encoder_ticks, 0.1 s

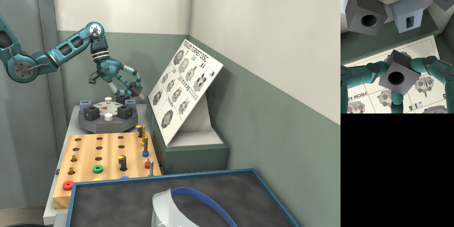R joints -36 15 104 -25 -111 -24, 510 229 1030, 66 29 -70, 30 75 59, 38, tips 0 -23 149, 26 15 152, -26 15 151. Torso joints 822. Base. Camera 636 -768 1387, 3 91 -42, 100 0 6
1640,2219,3233,1763,787,1771,38,0,-23,149,26,15,152,-26,15,151,822,0,0,2048

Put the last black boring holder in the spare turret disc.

1584,2230,3240,1716,784,1554,23,0,-3,139,-13,-3,126,12,-3,126,823,0,0,2048
